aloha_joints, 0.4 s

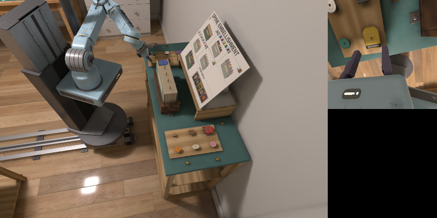R joints -102 75 -93 143 -49 -80 -50, 376 251 862, 46 20 -86, 41 -91 0, 52. Torso joints 458. Base. Camera 708 -609 1670, -14 54 -83, 95 30 4
[-1.773, 1.304, -1.620, 2.489, -0.862, -1.405, -0.869, 0.72, 0.458, 0.000, 0.000, 0.000]

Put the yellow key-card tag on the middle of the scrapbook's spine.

[-1.755, 1.311, -1.597, 2.466, -0.848, -1.398, -0.867, 0.72, 0.458, 0.000, 0.000, 0.000]
